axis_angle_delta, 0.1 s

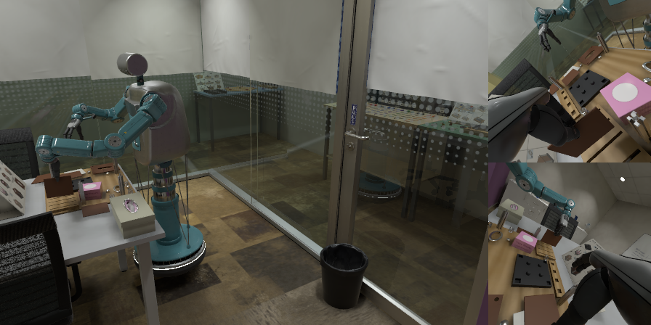R 439 -201 960, 8 27 -96, 59 76 26, 96, tips 15 -20 119, 21 113 120, 4 114 121. L 560 222 902, -1 -2 -100, 2 100 -2, 0, tips 13 -38 124, 17 -51 126, 5 -53 124. Base. Camera 530 2005 1517, -45 -82 -34, -87 49 -2

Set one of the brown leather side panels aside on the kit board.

right position: -1.4 -3.3 -0.7; rotation: -0.84 0.32 -0.44 12.4; thumb: 0.0 0.0 0.0; index: 0.0 0.0 0.0
left position: 0.4 0.8 -2.2; rotation: 0.69 -0.26 0.67 1.2; thumb: 0.4 -2.1 -0.8; index: 0.3 1.6 -0.7; middle: 0.0 0.4 -0.2
